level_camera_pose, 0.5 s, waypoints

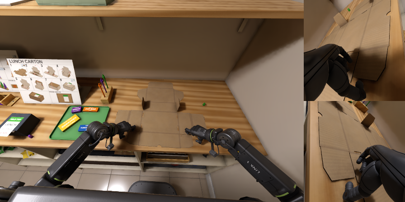R 224 616 248, -8 99 7, -72 -11 68, 30, tips 13 10 91, 13 69 91, 5 37 63, -8 34 55, -18 33 50. L -133 617 270, 9 99 7, -80 11 -59, 30, tips 13 -10 91, 13 -68 92, 5 -37 62, -8 -33 55, -18 -33 50. Base. Head 3 50. Camera 631, 0 77 64, 100 0 0
R556654312492599507428489568030t500500500i500500500m500500500r500500500l500500500 L467654318509599507420511441030t500500500i500500500m500500500r500500500l500500500 B500500500 E500500

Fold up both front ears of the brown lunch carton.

R554658312492599507428490569031t499500499m500500499r500499501l500500499 L469658317509599507420511441030t499500499i500500499r500500501
